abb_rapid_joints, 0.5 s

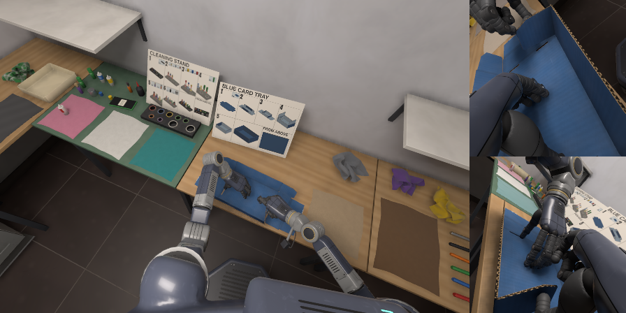R joints -107 -30 66 98 63 -26 -41, 417 16 70, 25 40 -88, 47 75 47, 27, tips 15 18 106, 17 76 107, 6 44 75, -10 40 66, -22 39 60. L joints 14 32 -12 60 44 -99 -101, 479 151 16, 1 -2 -100, 19 98 -2, 91, tips 15 6 124, 21 -99 126, 4 -100 125, -12 -100 122, -28 -99 105. Torso joints 600. Base. Camera 96 121 1004, 50 7 -86, 21 -98 5
T_ROB_R: MoveAbsJ [-106.6,-29.7,66.2,98.2,63.4,-26.2,-40.5], vmax, fine, tool0;
T_ROB_R: g_MoveTo 27.5;
T_ROB_R: Set_thumb [15.4,17.6,106.3];
T_ROB_R: Set_index [16.5,76.3,107.3];
T_ROB_R: Set_middle [5.7,43.9,74.8];
T_ROB_R: Set_ring [-9.9,39.9,66.2];
T_ROB_R: Set_little [-21.6,39.1,59.8];
T_ROB_L: MoveAbsJ [13.7,31.5,-11.5,60.2,43.5,-99.4,-101.4], vmax, fine, tool0;
T_ROB_L: g_MoveTo 90.6;
T_ROB_L: Set_thumb [15.2,6.1,124.4];
T_ROB_L: Set_index [21.0,-99.2,125.5];
T_ROB_L: Set_middle [4.2,-99.7,125.3];
T_ROB_L: Set_ring [-12.3,-99.7,121.6];
T_ROB_L: Set_little [-27.6,-98.8,105.3];
Set_torso [599.8];
Set_base [0.0,0.0,0.0];

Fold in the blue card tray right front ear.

T_ROB_R: MoveAbsJ [-106.6,-19.8,74.1,95.8,64.6,-37.4,-51.9], vmax, fine, tool0;
T_ROB_R: g_MoveTo 27.7;
T_ROB_R: Set_thumb [16.4,17.0,106.5];
T_ROB_R: Set_index [16.1,75.8,107.2];
T_ROB_R: Set_middle [5.5,44.1,74.6];
T_ROB_R: Set_ring [-9.9,39.9,66.3];
T_ROB_R: Set_little [-21.4,39.1,59.9];
T_ROB_L: MoveAbsJ [13.2,31.3,-12.1,58.0,42.3,-97.6,-101.8], vmax, fine, tool0;
T_ROB_L: g_MoveTo 75.8;
T_ROB_L: Set_thumb [14.1,0.5,125.7];
T_ROB_L: Set_index [21.5,-99.3,125.5];
T_ROB_L: Set_middle [2.2,-99.7,126.3];
T_ROB_L: Set_ring [-12.2,-99.9,121.5];
T_ROB_L: Set_little [-27.4,-100.1,104.5];
Set_torso [598.6];
